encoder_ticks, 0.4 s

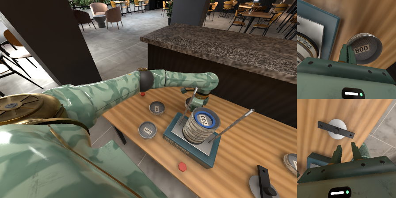R joints 112 73 -111 124 -122 95 71, 409 -334 170, 0 -1 -100, -76 -65 0, 30. L joints 84 11 -82 61 106 -102 2, 596 73 92, 0 -1 -100, 98 19 0, 3. Torso joints 262. Base. Camera 158 49 575, 51 43 -74, 64 -77 0
3325,2875,780,3454,659,3133,2859,30,3000,2177,1110,2738,3249,886,2066,3,262,0,0,2048

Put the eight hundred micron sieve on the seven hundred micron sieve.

3325,2874,780,3455,658,3133,2860,30,3001,2178,1110,2740,3249,886,2067,0,262,0,-20,2076
